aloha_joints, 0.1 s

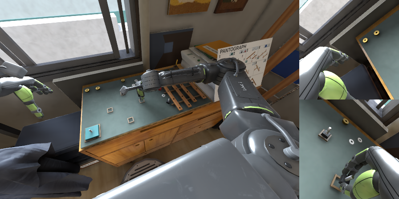R joints 84 43 -91 123 45 -83 84, 463 -121 57, 2 0 -100, 100 -1 2, 15, tips 16 31 124, 24 61 126, 7 61 125, -10 43 56, -22 42 51. L joints 70 58 -40 125 66 -102 52, 440 251 206, 0 0 -100, -100 0 0, 96, tips 15 12 123, 21 -106 124, 4 -106 125, -13 -107 122, -28 -104 102. Torso joints 353. Base. Head -21 51. Camera 93 -27 496, 59 -23 -78, -36 -93 0
[1.215, 1.009, -0.703, 2.182, 1.155, -1.788, 0.905, 1.00, 0.015, 0.012, 0.123, 0.021, -0.106, 0.124, 0.004, -0.106, 0.125, -0.013, -0.107, 0.122, -0.028, -0.104, 0.102, 1.460, 0.748, -1.590, 2.150, 0.787, -1.445, 1.464, 0.16, 0.016, 0.031, 0.124, 0.024, 0.061, 0.126, 0.007, 0.061, 0.125, -0.010, 0.043, 0.056, -0.022, 0.042, 0.051, 0.353, 0.000, 0.000, 0.000, -0.372, 0.890]

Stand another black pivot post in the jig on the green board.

[1.215, 1.009, -0.703, 2.181, 1.154, -1.787, 0.905, 1.00, 0.015, 0.012, 0.123, 0.021, -0.106, 0.124, 0.004, -0.106, 0.125, -0.013, -0.107, 0.122, -0.028, -0.104, 0.102, 1.470, 0.704, -1.597, 2.086, 0.856, -1.476, 1.416, 0.00, 0.017, 0.046, 0.120, 0.023, 0.054, 0.123, 0.006, 0.054, 0.122, -0.010, 0.044, 0.055, -0.021, 0.042, 0.052, 0.353, 0.000, 0.000, 0.000, -0.370, 0.891]
